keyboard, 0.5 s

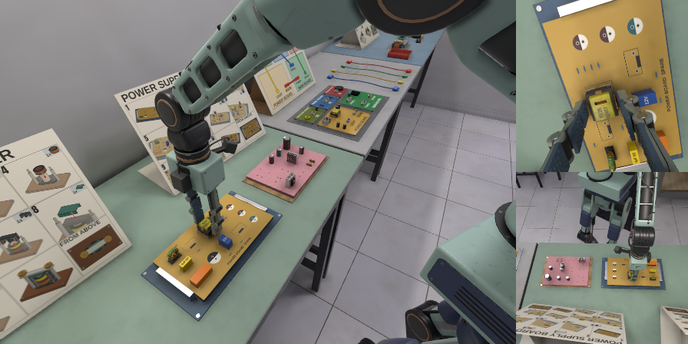R -130 470 410, -1 100 0, 82 0 -57, 43. Base. Camera 528, -2 63 78, 100 3 0

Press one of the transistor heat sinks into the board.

> d1 r19 w1
